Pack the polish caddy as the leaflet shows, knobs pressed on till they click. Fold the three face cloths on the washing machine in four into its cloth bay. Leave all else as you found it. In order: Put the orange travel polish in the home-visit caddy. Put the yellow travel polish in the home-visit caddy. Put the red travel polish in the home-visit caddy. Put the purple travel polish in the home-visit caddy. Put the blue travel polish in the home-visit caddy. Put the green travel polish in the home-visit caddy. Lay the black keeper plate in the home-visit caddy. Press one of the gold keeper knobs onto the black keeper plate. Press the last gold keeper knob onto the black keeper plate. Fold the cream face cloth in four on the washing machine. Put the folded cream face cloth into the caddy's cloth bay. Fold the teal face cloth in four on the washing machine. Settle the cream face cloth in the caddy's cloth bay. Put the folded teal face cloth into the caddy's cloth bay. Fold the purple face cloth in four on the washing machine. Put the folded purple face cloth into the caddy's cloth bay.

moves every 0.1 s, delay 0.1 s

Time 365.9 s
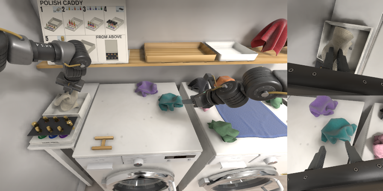C541 R552609364462570561585500553051e633538298 L392607376444579522582556509011e404524316 E497541

L521511501500500503500
L521510502500500503500
L521510501
L521510501499500502500
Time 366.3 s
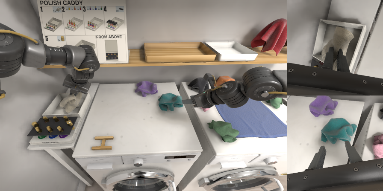C541 R552609364462570561585500553051e633538298 L399611377441578522580559509011e411528318 E497541

L522511501
L524511501e525506505
L525510500e527503504
L526511499e526504503
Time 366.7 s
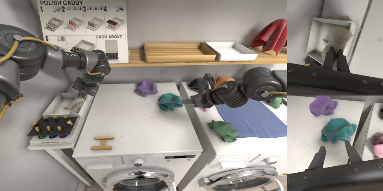C541 R552609364462570561585500553051e633538298 L408615377440577521580560508011e420531321 E497541

L527511498
L528511498500500499500
L529511497e523503500
L530511496500500499500e527503500
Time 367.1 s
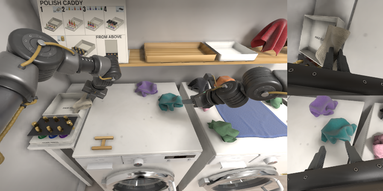C541 R552609364462570561585500553051e633538298 L419620377440577521580560508011e429534323 E497541

L530511495501500499500e525504500
L530511495
L529511494500500498500
L529511494
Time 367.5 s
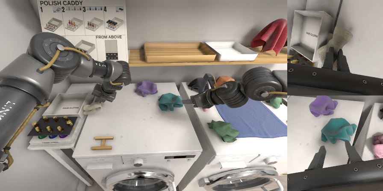C541 R552609364462570561585500553051e633538298 L431624375441578522581558509011e439536323 E497541

L529510493500500498500
L530511491500500498500
L530510491500500497500
L530510491500500497500
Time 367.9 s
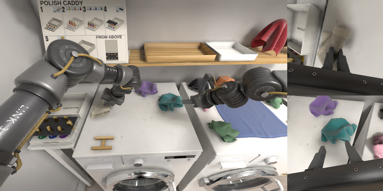C541 R552609364462570561585500553051e633539298 L443629373444580522582556509011e447540323 E497541

L528509492501500497500
L528508492501501497500
L526505493500500497500
L526504493500500497500
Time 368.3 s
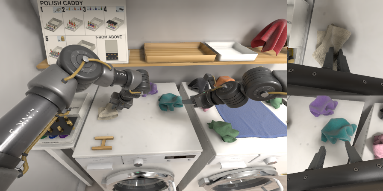C541 R552609364462570561585500553051e633539298 L454632369447581523584553509011e453542322 E497541

L524504494500500497500
L524504494500500496500
L523504495500500496500
L523503495500500497500
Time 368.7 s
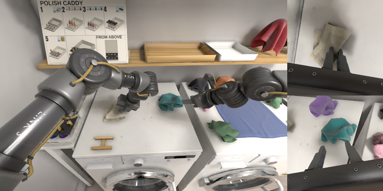C541 R552609364462570561585500553051e633539298 L464634367450584523586549509011e458544321 E497541

L522503495500500497500
L521502495501500496500
L520502496501500496500
L518501496500500497500
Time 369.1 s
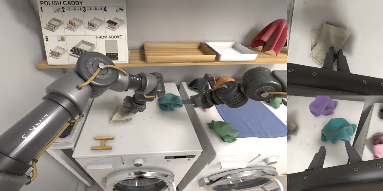C541 R552609364462570561585500553051e633539298 L473635365453585523588546509011e463545319 E497541

L513501497500501498500
hold
L501500500500500499500
L499500501
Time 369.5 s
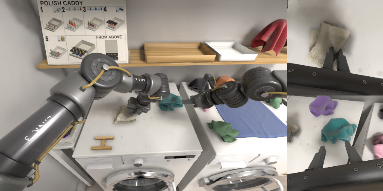C541 R552609364462570561585500553051e633539298 L478635364455586524590544509010e466546318 E497541

hold
hold
hold
L500501500500500500525
hold
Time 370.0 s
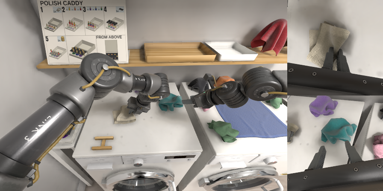C541 R552609364462570561585500553051e633539298 L478635364456587523590543509010e466546319 E497541

hold
hold
hold
L499499500
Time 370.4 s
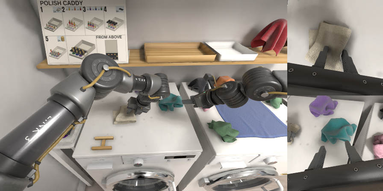C541 R552609364462570561585500553051e633539298 L478636364456587523590543509035e466546318 E497541

hold
hold
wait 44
L502497500500500499503
L504493500
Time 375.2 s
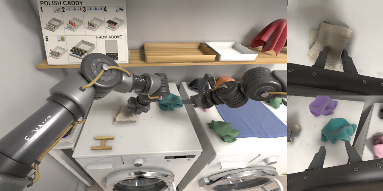C541 R552609364462570561585500553051e633539298 L478635364456587523590543509035e466546318 E497541

L506489499500500497500
L505487499501500496500
L504485499501500495504e490480500
L503484499501500494500e489475499
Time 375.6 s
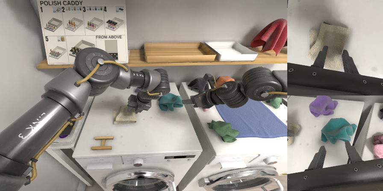C541 R552609364462570561585500553051e633539298 L480631364459588524591539510043e464543319 E497541

L500483499500500492500e482475501
L496483499500500491500e472476503
L490483498501500489505
L484481498501500487500
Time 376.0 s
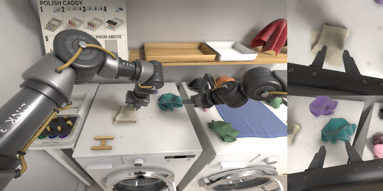C541 R552609364462570561585500553051e633539298 L480624364469592525595529510047e457533319 E497541

L479480498501500485503
L475478498501500483500
L478482497501500486500
L487489498501500492500
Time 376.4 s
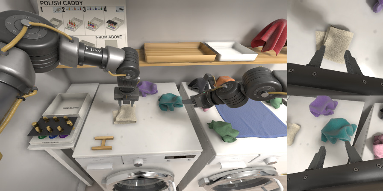C541 R552609364462570561585500553051e633539298 L471616363489596527599509510050e434525320 E497541

hold
hold
hold
hold
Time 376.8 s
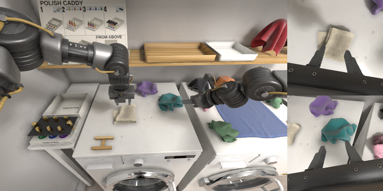C541 R552609364462570561585500553051e633539298 L470615362493596528599505510050e424523319 E497541

hold
L498501500
hold
hold
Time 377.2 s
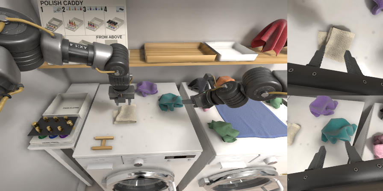C541 R552609364462570561585500553051e633539298 L470615362493596527599505510050e425523319 E497541

hold
hold
L493506502498506499497
L487512505497511498500
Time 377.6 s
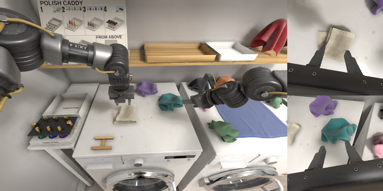C541 R552609364462570561585500553051e633538298 L469615363493596527599505510050e425523319 E497541

L483516507496515497500
L484515507496515496496
L484515507496515496500
L485515506496515497500
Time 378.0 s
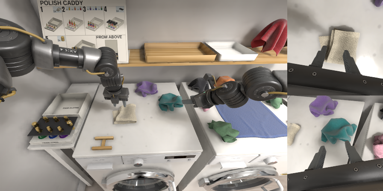C541 R552609364462570561585500553051e633539298 L464621365502597523599501490043e417527319 E497541

L484515506496516497500
L484514506496515497496
L484515506497515497500
L484515506497515497500
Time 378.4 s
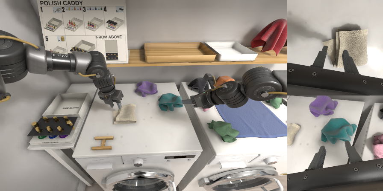C541 R552609364462570561585500553051e633539298 L457627368510598516595496469039e409532319 E497541

L484515506496515497500
L485515505496514497500
L491515504498509498500
L496515501499504499497
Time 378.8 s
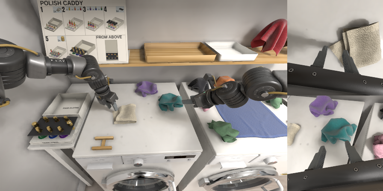C541 R552609364462570561585500553051e633539298 L451633370516598509587490451039e405537319 E497541

L500515500500501500500e503507502
L500514500
L500510500
hold
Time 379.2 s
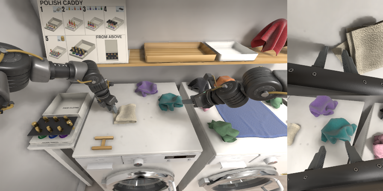C541 R552609364462570561585500553051e633538298 L451639370516598508586490450036e406540320 E497541

hold
hold
hold
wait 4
L501499499
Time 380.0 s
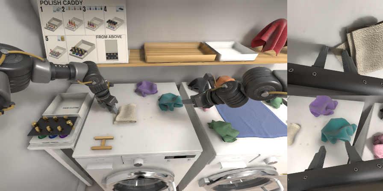C541 R552609364462570561585500553051e633538298 L451639370516598508586490450036e406541320 E497541

L502499499
hold
hold
hold
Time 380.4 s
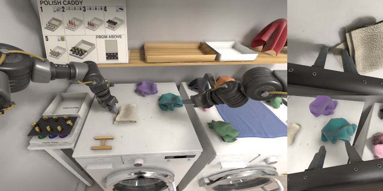C541 R552609364462570561585500553051e633538298 L451639370516598508586490450036e406540320 E497541

L500502500
L500503500
L500504500
L500504500
Le499507501
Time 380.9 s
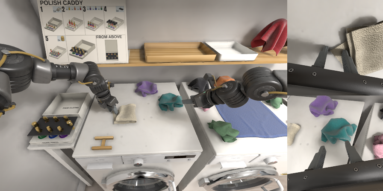C541 R552609364462570561585500553051e633538298 L451640370516598508586490450036e406541321 E497541

hold
hold
hold
L500504500500500499494
hold
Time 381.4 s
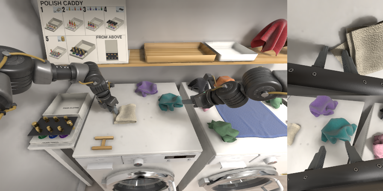C541 R552609364462570561585500553051e633539298 L451640370516598508586490450036e406542321 E497541

hold
hold
L501504500499500500494
hold
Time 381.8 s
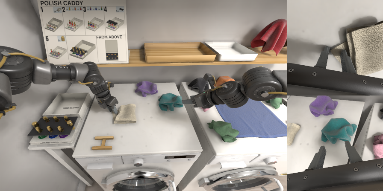C541 R552609364462570561585500553051e633539298 L451640370516598509586490450031e406542321 E497541

L501503499499500499493
L501503499500500499500
L500503500500500499494
hold
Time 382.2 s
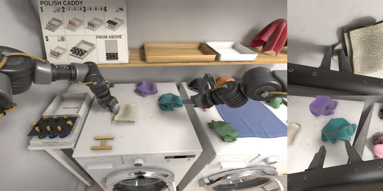C541 R552609364462570561585500553051e633538298 L451640370516598508586490450018e405542321 E497541

hold
hold
L500503500500500500496
hold
